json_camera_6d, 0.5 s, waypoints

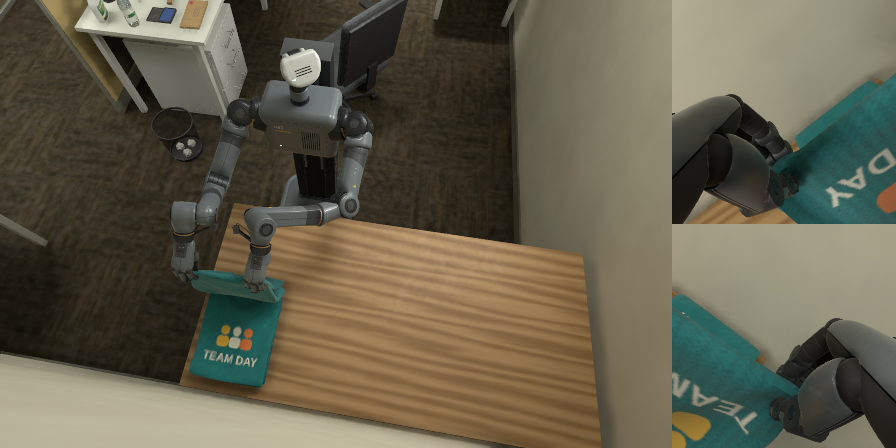R -469 161 1317, -2 53 85, -16 84 -52, 2, tips 17 40 122, 25 59 125, 6 60 125, -13 52 121. L -263 192 1305, -2 53 85, 18 -83 53, 3, tips 16 -40 122, 25 -60 125, 6 -59 125, -13 -51 121. Base. Camera 1557, 0 -41 -91
{"right": {"position": [-0.469, 0.161, 1.317], "rotation": [0.987, 0.149, -0.065, -0.161, 0.836, -0.524], "gripper": 0.002, "thumb": [0.017, 0.040, 0.122], "index": [0.025, 0.059, 0.125], "middle": [0.006, 0.060, 0.125], "ring": [-0.013, 0.052, 0.121]}, "left": {"position": [-0.263, 0.192, 1.305], "rotation": [-0.983, -0.165, 0.084, 0.185, -0.829, 0.527], "gripper": 0.003, "thumb": [0.016, -0.040, 0.122], "index": [0.025, -0.060, 0.125], "middle": [0.006, -0.059, 0.125], "ring": [-0.013, -0.051, 0.121]}, "base": [0.000, 0.000, 0.000]}

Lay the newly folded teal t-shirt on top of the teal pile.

{"right": {"position": [-0.470, 0.172, 1.322], "rotation": [0.987, 0.150, -0.063, -0.161, 0.843, -0.513], "gripper": 0.000, "thumb": [0.021, 0.067, 0.109], "index": [0.023, 0.040, 0.116], "middle": [0.006, 0.047, 0.119], "ring": [-0.013, 0.052, 0.121]}, "left": {"position": [-0.264, 0.204, 1.310], "rotation": [-0.983, -0.167, 0.080, 0.185, -0.841, 0.508], "gripper": 0.000, "thumb": [0.021, -0.070, 0.107], "index": [0.023, -0.038, 0.116], "middle": [0.006, -0.046, 0.119], "ring": [-0.013, -0.051, 0.121]}, "base": [0.000, 0.000, 0.000]}
